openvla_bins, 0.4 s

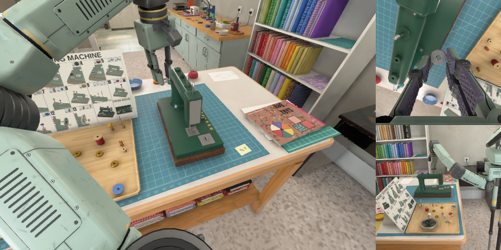R -76 -154 476, 1 62 78, -74 53 -41, 26. Base. Head -17 43. Camera 481, 0 -73 -68

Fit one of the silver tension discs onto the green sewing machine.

178 111 139 102 136 142 53 128 128 128 128 128
